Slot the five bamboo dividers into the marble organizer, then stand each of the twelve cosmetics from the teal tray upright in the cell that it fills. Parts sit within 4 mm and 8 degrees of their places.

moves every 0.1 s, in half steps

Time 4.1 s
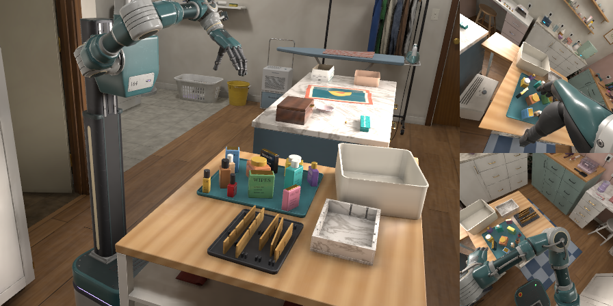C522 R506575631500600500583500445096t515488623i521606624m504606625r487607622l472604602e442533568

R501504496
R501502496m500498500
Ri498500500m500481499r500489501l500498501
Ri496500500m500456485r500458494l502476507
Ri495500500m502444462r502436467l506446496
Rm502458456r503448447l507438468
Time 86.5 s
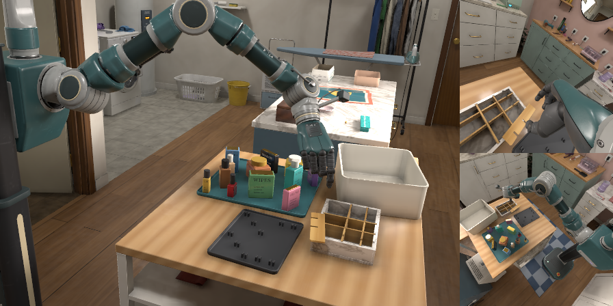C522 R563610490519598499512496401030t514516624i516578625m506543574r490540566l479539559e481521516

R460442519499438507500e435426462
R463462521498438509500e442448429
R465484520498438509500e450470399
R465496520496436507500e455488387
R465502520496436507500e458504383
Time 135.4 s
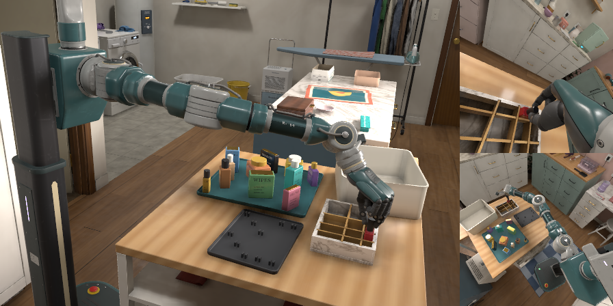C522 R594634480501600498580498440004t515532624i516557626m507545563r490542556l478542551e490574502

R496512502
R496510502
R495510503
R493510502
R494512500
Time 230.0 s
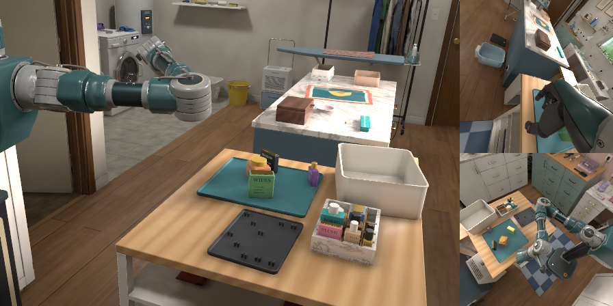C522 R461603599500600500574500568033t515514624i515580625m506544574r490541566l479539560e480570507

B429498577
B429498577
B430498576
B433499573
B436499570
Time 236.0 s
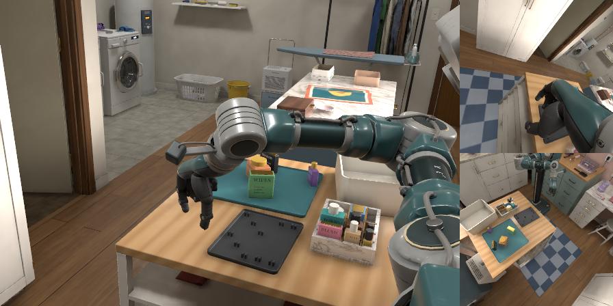C522 R490602424500600501442499581033t515514624i515580625m506544574r490541566l479539560e588568430

B434488533
B436486535
B438485534
B440488529
B442491527
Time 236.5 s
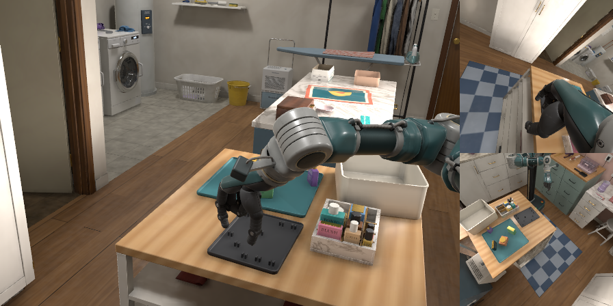C522 R510603413500600500433500574033t515514624i515580625m506544574r490541566l479539560e608568430

B444492525
B447491523
B450491523
B453493524
B456494523
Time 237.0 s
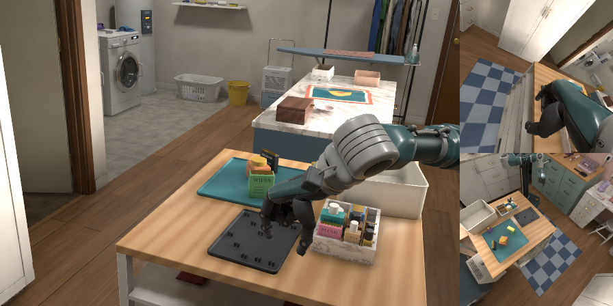C522 R529603406500600500426500568033t515514624i515580625m506544574r490541566l479539560e618570432

B458495521
B461495520
B463495518
B467495517
B470496515
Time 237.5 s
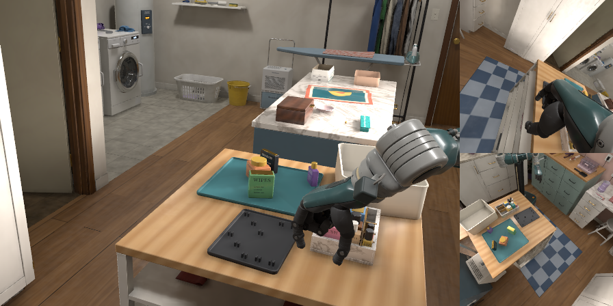C522 R542603400500600500422500562033t515514624i515580625m506544574r490541566l479539560e629570433

B473496513
B476497511
R485510511498500499500 B479497510
B483498509
B487497507
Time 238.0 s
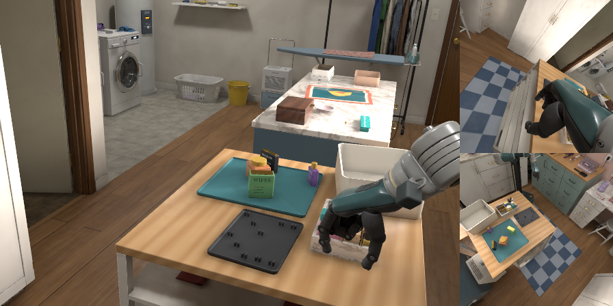C522 R551603397499600500419499559033t515514624i515580625m506544574r490541566l479539560e635571434

B491498505
B494499503
hold
hold
hold
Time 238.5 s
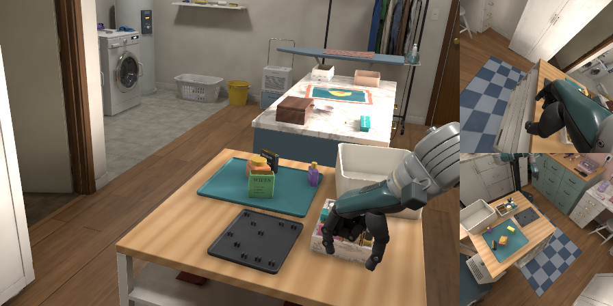C522 R553603397499600500419499558033t515514624i515580625m506544574r490541566l479539560e637571434

R497504503
hold
hold
hold
hold
R497504503 B499499502
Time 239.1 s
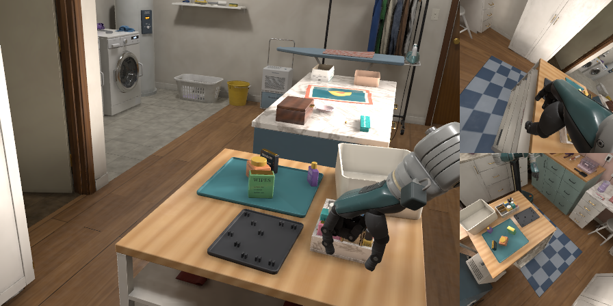C522 R553603397499600500419499558033t515514624i515580625m506544574r490541566l479539560e637570434

B493494508
B485486520
B475476533
B466467547
B459460555
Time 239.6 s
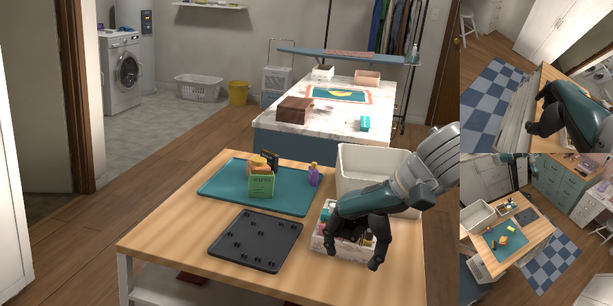C522 R554603396499600500414499552033t515514624i515580625m506544574r490541566l479539560e636570440

B455455561
B453453564
B453453564
B454454564
B456456562
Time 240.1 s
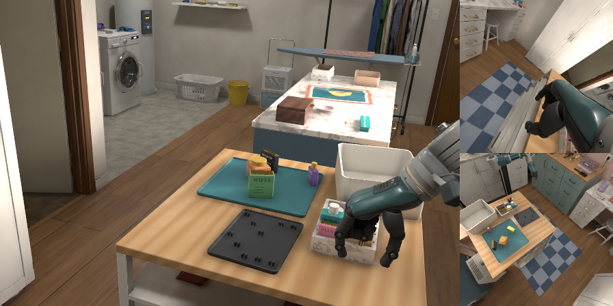C522 R559603397499600500406499533033t515514624i515580625m506544574r490541566l479539560e628570458

B460460557
B465464549
B470471540
B477478531
B486487519
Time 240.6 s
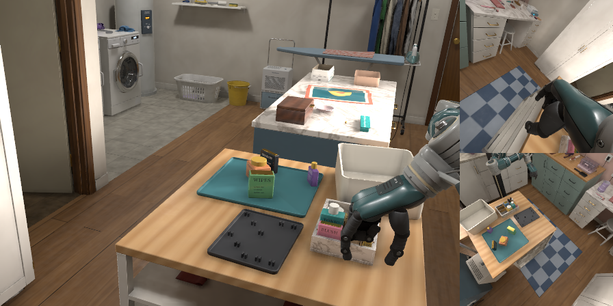C522 R561603397500600500401500514033t515514624i515580625m506544574r490541566l479539560e618571468

B495495506
B497499500
R496504499 B493497501
B485491506
B476484512
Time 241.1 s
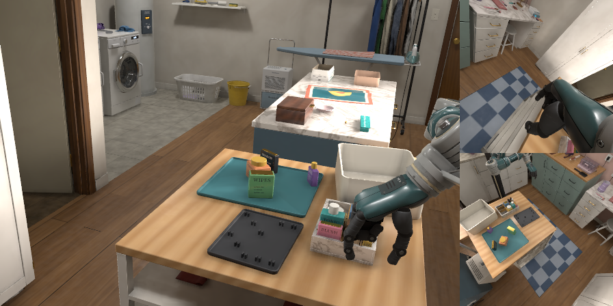C522 R563603398500600500401500513033t515514624i515580625m506544574r490541566l479539560e619570472

B469478516
B464474518
B460471519
B457470517
B453469518
